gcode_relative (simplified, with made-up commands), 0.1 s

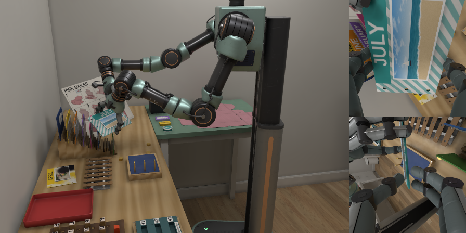R 577 60 232, -32 69 -65, 45 -49 -75, 9, tips 0 -14 146, 12 13 146, -12 13 146. L 585 150 196, 44 -39 -81, -68 44 -58, 106, tips 0 63 146, 12 -60 147, -12 -60 147. Base. Camera 214 1430 668, 7 -94 -33, -100 -7 -1

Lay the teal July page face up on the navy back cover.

T1 G91 G1 X1.9 Y-4.4 Z3.6
T2 G91 G1 X-11.6 Y3.7 Z-6.8 A0.2 B2.8 C3.3 S90.8
